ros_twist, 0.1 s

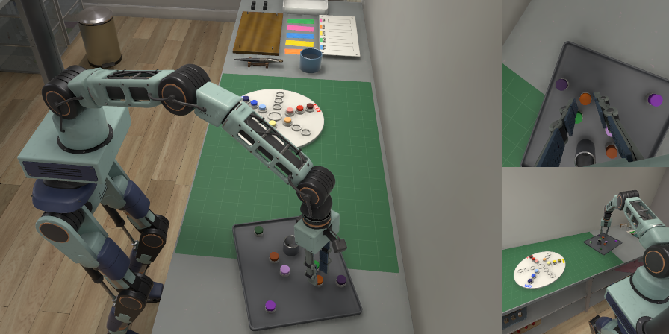R 689 -267 876, 12 -9 -99, -62 -79 -1, 35. Base. Camera 585 -940 1867, -7 72 -69, 99 10 0

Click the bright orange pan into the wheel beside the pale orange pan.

twist: {linear: {x: -0.002, y: 0.003, z: -0.052}, angular: {x: 0.00, y: 0.00, z: -0.04}}
gripper: {position: 0.035}
cmd_vel: {linear: {x: 0.000, y: 0.000}, angular: {z: 0.00}}
